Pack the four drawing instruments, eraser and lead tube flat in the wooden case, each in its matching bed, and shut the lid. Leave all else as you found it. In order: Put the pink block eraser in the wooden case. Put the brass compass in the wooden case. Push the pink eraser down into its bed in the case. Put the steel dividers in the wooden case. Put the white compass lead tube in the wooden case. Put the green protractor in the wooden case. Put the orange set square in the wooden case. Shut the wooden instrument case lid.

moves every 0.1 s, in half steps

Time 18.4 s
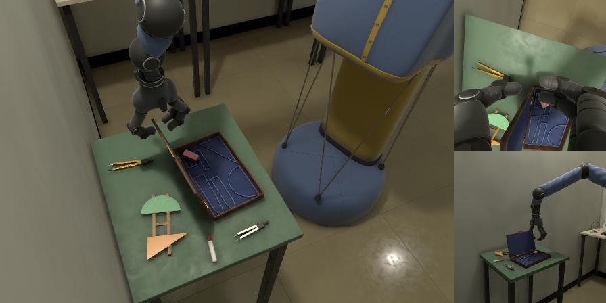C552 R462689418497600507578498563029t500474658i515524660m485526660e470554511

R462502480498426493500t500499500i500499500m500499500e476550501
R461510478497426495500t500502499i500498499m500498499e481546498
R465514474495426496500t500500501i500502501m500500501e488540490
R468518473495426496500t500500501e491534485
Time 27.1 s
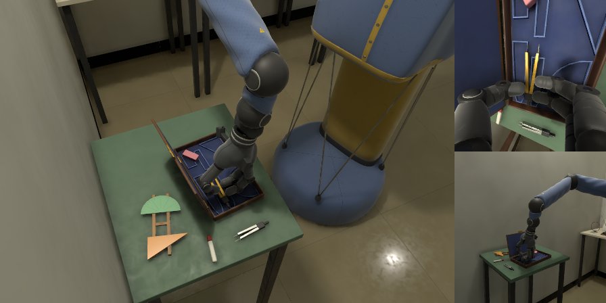C552 R504706380474595483583531546014t500479658i515517660m485515660e478577479

Rt500496500i500506500m500508500
hold
hold
hold
hold
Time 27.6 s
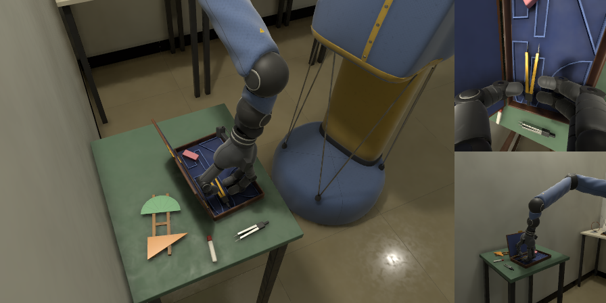C552 R504706380474595483583531546024t500476658i515522660m485522660e478577479

hold
hold
R506488502498526490500
R511480506494552482500
R511482509495566478500
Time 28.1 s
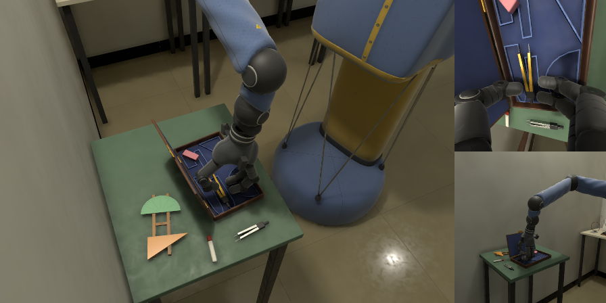C552 R506704381478597486594525522024t500476658i515522660m485522660e477579480

R512490510496572476500e492510506
R514496509496574476500e500498500
R515500510499574479500e495512503
R514502511502576478500e497510500
